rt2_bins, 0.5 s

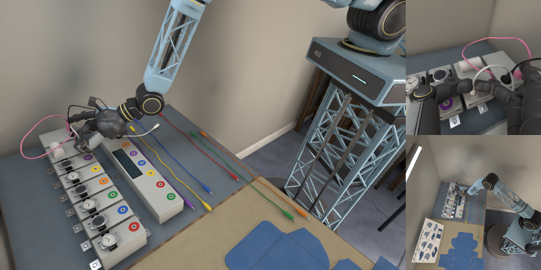R 986 11 89, 86 8 -51, 9 -100 0, 0, tips 0 -12 155, 30 98 175, 0 10 157, -30 95 176. Base. Camera 756 662 612, -22 -76 -61, -97 21 9

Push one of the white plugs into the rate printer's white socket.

0 130 130 143 129 127 128 241 128 106 138 128 145 117 128 158 146 128 148 116 128 128 128
